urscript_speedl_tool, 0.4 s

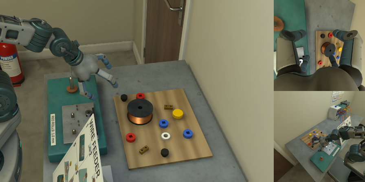R -119 815 948, 44 85 29, 81 -24 -53, 113, tips 0 -66 158, 66 0 158, 0 66 158, -66 0 158. Base. Camera 959, 1 67 74, 100 -2 0

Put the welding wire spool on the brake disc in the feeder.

speedl(in_tool([-0.018, 0.147, 0.101, -0.15, -0.03, -0.39]), a=5)
rq_move(75)
set_thumb([0.000, 0.000, 0.000])
set_index([0.000, 0.000, 0.000])
set_middle([0.000, 0.000, 0.000])
set_ring([0.000, 0.000, 0.000])
set_base([0.000, 0.000, 0.000])
